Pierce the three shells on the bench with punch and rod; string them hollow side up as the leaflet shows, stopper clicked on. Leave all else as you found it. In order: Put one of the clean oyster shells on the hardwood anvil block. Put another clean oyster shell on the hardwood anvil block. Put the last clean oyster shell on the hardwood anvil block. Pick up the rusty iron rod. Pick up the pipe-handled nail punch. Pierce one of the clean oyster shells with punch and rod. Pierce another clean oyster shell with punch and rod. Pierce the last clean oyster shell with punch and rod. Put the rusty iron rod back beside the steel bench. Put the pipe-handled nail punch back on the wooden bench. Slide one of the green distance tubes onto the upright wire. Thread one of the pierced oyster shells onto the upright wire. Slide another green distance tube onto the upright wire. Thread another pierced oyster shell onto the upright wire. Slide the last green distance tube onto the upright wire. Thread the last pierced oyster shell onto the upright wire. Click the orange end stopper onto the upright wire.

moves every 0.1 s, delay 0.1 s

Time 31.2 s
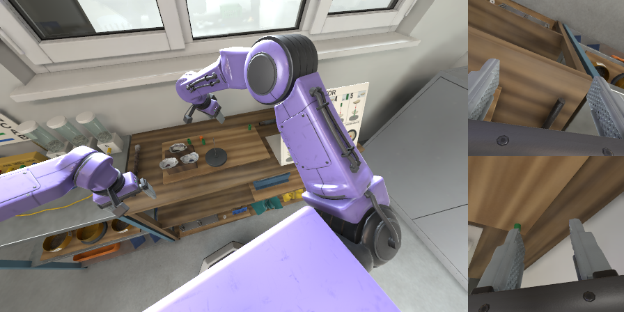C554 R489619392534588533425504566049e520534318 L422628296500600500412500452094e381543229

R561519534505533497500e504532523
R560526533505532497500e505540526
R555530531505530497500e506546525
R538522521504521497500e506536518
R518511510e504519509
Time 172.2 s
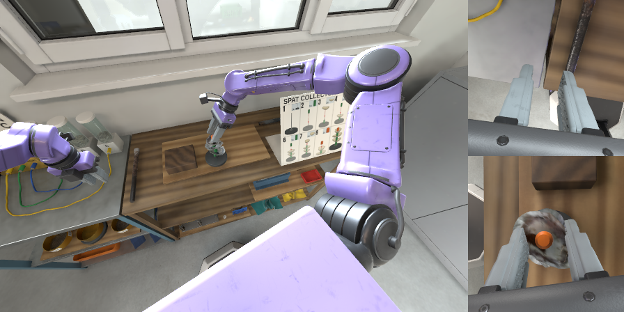C554 R479617359454586479459501591040e572542328 L383625315498600504596501527029e391533238

R500498500
R500487499
R500475498
R502466489
R505465479
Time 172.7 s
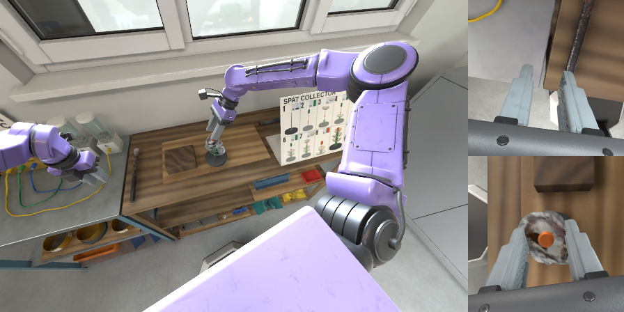C554 R479610357454586479459500591040e573539326 L384625315498600504596501527029e391533237

R509468467e523486482
R512471460e527488480
R514473456e528490479
R513475457e525491479
R509484470500500499500e517495486
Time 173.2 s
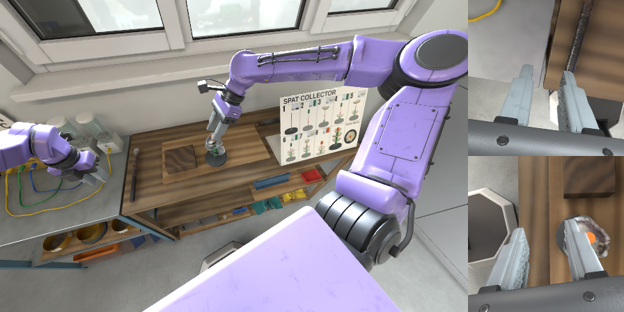C554 R484596340454586480459500591040e584533317 L383625315498600504596501527029e391533238

hold
hold
hold
hold
hold
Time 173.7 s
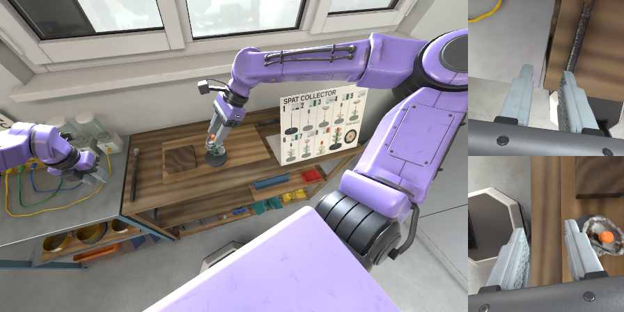C554 R485595337455587480459500591040e586533315 L384625315498600504596501527029e391533237

hold
hold
hold
hold
hold
